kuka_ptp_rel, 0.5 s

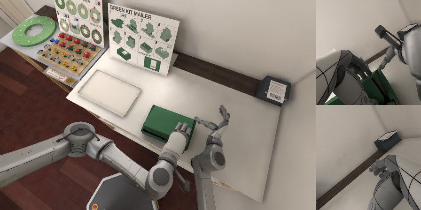R joints 17 32 -31 83 -24 -21 141, 748 -255 71, 64 68 -36, 73 -69 0, 104, tips 8 -18 129, 25 118 131, 6 119 132, -12 119 129. L joints 50 0 -80 90 -15 -96 96, 569 -188 107, 43 -4 -90, -90 -6 -43, 58, tips 13 -15 134, 25 -88 136, 6 -89 136, -11 -89 131. Torso joints 812. Base. Camera 423 -171 728, 35 23 -91, 46 -89 -4

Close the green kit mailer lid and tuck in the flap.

R: PTP_REL {A1 0.01, A2 -0.03, A3 0.03, A4 -0.11, A5 0.00, A6 0.09, A7 -0.01}
R: SET_thumb({thumb_x 0.7, thumb_y 6.1, thumb_z 3.0})
L: PTP_REL {A1 -3.47, A2 -0.71, A3 -2.56, A4 0.76, A5 -3.32, A6 -2.21, A7 1.56}
L: GRIP(66.2)
L: SET_thumb({thumb_x 0.0, thumb_y 3.8, thumb_z -1.0})
L: SET_index({index_x 0.0, index_y -1.3, index_z -0.5})
L: SET_middle({middle_x -0.1, middle_y -2.2, middle_z -0.3})
